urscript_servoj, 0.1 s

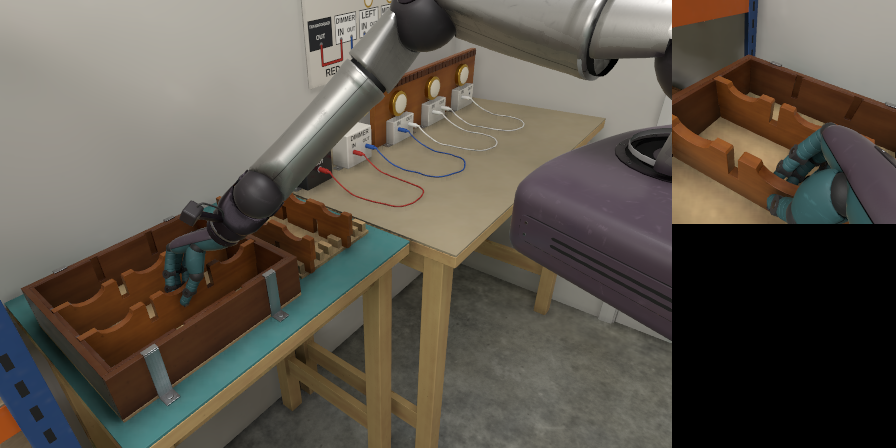R joints -11 88 44 71 38 -13 -57, 546 463 51, -17 41 -90, 90 43 3, 8, tips 15 34 125, 21 57 126, 4 56 125, -13 54 122, -28 52 109. Torso joints 890. Camera -140 521 549, 76 -41 -51, -50 -86 -6
servoj([-0.1861, 1.5364, 0.7757, 1.2362, 0.6645, -0.2300, -0.9921])
rq_move(234)
set_thumb([0.015, 0.034, 0.125])
set_index([0.021, 0.057, 0.126])
set_middle([0.004, 0.056, 0.125])
set_ring([-0.013, 0.054, 0.122])
set_little([-0.028, 0.052, 0.109])
set_torso([0.890])

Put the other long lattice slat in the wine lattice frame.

servoj([-0.1867, 1.5354, 0.7736, 1.2386, 0.6620, -0.2307, -0.9882])
rq_move(255)
set_thumb([0.015, 0.037, 0.124])
set_index([0.021, 0.055, 0.125])
set_ring([-0.013, 0.052, 0.122])
set_little([-0.028, 0.051, 0.109])
